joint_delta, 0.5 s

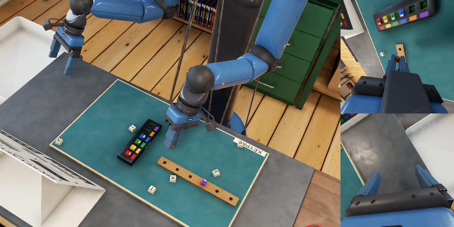R joints 30 -7 120 3 -85 170, 434 -406 96, 43 -18 -89, -34 -94 3, 94. L joints -17 4 110 0 -91 -98, 515 88 99, 37 -10 -92, -84 40 -38, 14. Torso joints 725. Base. Camera 1120 386 1015, -58 -30 -76, -52 85 6

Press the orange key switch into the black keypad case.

R500500499500500500500 L398536468502438147486 B500500500
